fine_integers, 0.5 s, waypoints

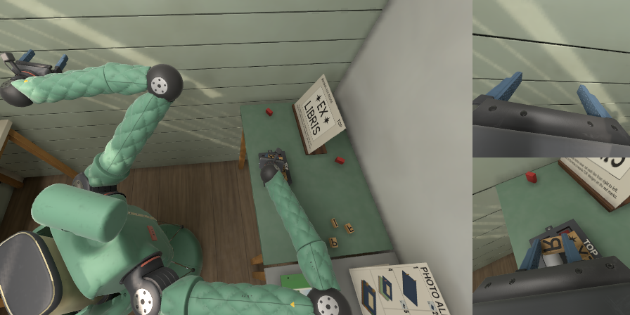R 808 -90 949, 63 44 -64, 62 -78 8, 41. L 240 670 1345, 67 74 -7, 73 -67 -10, 110. Base. Camera 298 -349 1947, 32 33 -89, 76 -65 4
80798,-9050,94896,-25034,-9240,-12050,4073,24025,66961,134545,-18073,-6888,-16084,11000,0,0,0

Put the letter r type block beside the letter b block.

78350,-10611,93140,-22650,-12466,-11145,3092,24002,66886,134560,-18071,-6901,-16089,11000,-1,-1,1
